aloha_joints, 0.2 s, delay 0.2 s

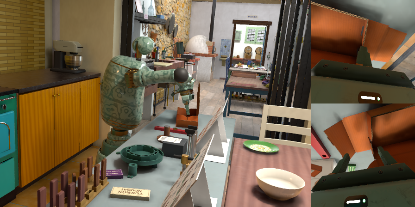R joints 116 27 -109 118 -125 86 -108, 475 -80 889, 26 3 -97, 7 100 5, 84. L joints 84 42 -75 105 117 -119 97, 500 195 850, -1 1 -100, 6 100 1, 0. Torso joints 232. Base. Camera 227 -2148 1372, 1 98 -21, 100 0 7
[1.463, 0.737, -1.309, 1.840, 2.047, -2.072, 1.699, 0.00, 2.027, 0.478, -1.894, 2.054, -2.187, 1.497, -1.887, 0.77, 0.232, 0.000, 0.000, 0.000]

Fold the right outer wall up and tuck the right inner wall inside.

[1.436, 0.733, -1.308, 1.831, 2.010, -2.056, 1.683, 0.00, 1.959, 0.726, -1.874, 2.078, -2.084, 1.388, -2.076, 0.77, 0.229, 0.000, 0.000, 0.000]
